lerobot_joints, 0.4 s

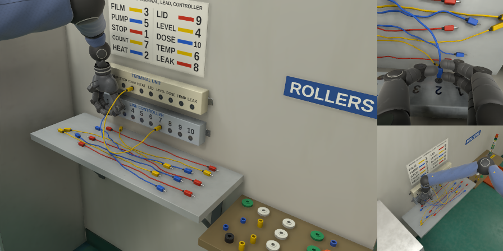R joints 99 10 -116 75 -64 9 57, 922 33 91, 12 3 -99, -17 99 1, 4, tips 0 -15 158, 15 9 160, -15 14 160. Torso joints 728. Base. Camera 162 -1105 697, 66 61 -43, 70 -72 5
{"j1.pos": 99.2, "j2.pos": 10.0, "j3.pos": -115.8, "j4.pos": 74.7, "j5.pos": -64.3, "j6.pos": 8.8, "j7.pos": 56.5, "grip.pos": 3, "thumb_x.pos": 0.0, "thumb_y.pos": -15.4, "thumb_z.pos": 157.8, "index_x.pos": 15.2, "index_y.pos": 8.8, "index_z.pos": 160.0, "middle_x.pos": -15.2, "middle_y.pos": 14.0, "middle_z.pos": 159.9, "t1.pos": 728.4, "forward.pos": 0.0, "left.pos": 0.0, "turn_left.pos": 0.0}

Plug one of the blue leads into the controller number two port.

{"j1.pos": 98.9, "j2.pos": 9.3, "j3.pos": -115.9, "j4.pos": 72.8, "j5.pos": -64.3, "j6.pos": 9.4, "j7.pos": 55.5, "grip.pos": 0, "thumb_x.pos": 0.0, "thumb_y.pos": -3.7, "thumb_z.pos": 151.3, "index_x.pos": 15.2, "index_y.pos": -1.9, "index_z.pos": 153.8, "middle_x.pos": -15.2, "middle_y.pos": 4.1, "middle_z.pos": 154.7, "t1.pos": 728.4, "forward.pos": 0.0, "left.pos": 0.0, "turn_left.pos": 0.0}
